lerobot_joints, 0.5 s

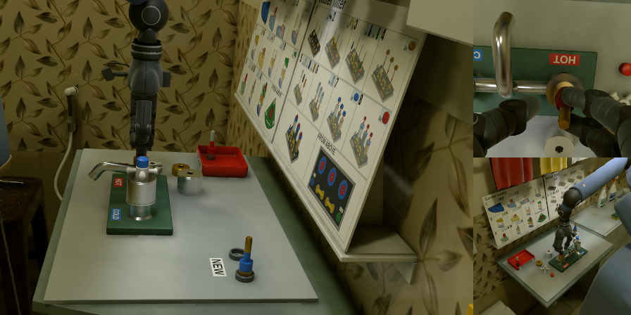R joints 126 18 -102 128 -67 26 96, 507 49 124, -1 1 -100, -28 96 1, 21, tips 0 -25 176, 15 19 176, -15 19 176. Torso joints 506. Camera 816 -1072 510, -9 94 -33, 99 13 10
{"j1.pos": 125.6, "j2.pos": 17.7, "j3.pos": -102.2, "j4.pos": 128.3, "j5.pos": -67.2, "j6.pos": 26.1, "j7.pos": 96.1, "grip.pos": 14, "thumb_x.pos": 0.0, "thumb_y.pos": -24.7, "thumb_z.pos": 176.4, "index_x.pos": 15.2, "index_y.pos": 19.2, "index_z.pos": 176.2, "middle_x.pos": -15.2, "middle_y.pos": 19.1, "middle_z.pos": 176.1, "t1.pos": 505.9}

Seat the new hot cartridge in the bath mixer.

{"j1.pos": 124.0, "j2.pos": 16.6, "j3.pos": -104.1, "j4.pos": 128.6, "j5.pos": -66.3, "j6.pos": 23.4, "j7.pos": 96.7, "grip.pos": 20, "thumb_x.pos": 0.0, "thumb_y.pos": -25.0, "thumb_z.pos": 176.5, "index_x.pos": 15.2, "index_y.pos": 26.2, "index_z.pos": 179.1, "middle_x.pos": -15.2, "middle_y.pos": 28.1, "middle_z.pos": 179.9, "t1.pos": 505.2}
